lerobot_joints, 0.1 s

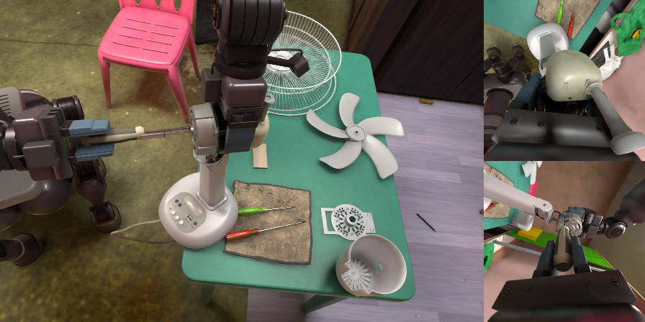R joints 93 8 -99 89 -48 -32 13, 466 333 1032, 20 98 -5, -53 15 83, 25. L joints 64 103 -72 103 107 -58 91, 531 517 1053, 20 -14 -97, 96 -19 22, 74. Torso joints 246. Camera 788 368 1447, -42 30 -86, 43 90 10
{"right_j1.pos": 92.7, "right_j2.pos": 8.0, "right_j3.pos": -98.9, "right_j4.pos": 89.2, "right_j5.pos": -47.6, "right_j6.pos": -31.9, "right_j7.pos": 12.9, "right_grip.pos": 27, "left_j1.pos": 64.5, "left_j2.pos": 102.5, "left_j3.pos": -72.2, "left_j4.pos": 103.3, "left_j5.pos": 106.7, "left_j6.pos": -58.4, "left_j7.pos": 91.3, "left_grip.pos": 79, "t1.pos": 246.2}

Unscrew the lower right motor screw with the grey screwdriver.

{"right_j1.pos": 83.4, "right_j2.pos": 8.7, "right_j3.pos": -90.1, "right_j4.pos": 89.1, "right_j5.pos": -44.8, "right_j6.pos": -24.9, "right_j7.pos": 28.8, "right_grip.pos": 0, "left_j1.pos": 64.4, "left_j2.pos": 102.5, "left_j3.pos": -72.0, "left_j4.pos": 103.0, "left_j5.pos": 108.3, "left_j6.pos": -58.6, "left_j7.pos": 90.5, "left_grip.pos": 69, "t1.pos": 246.4}
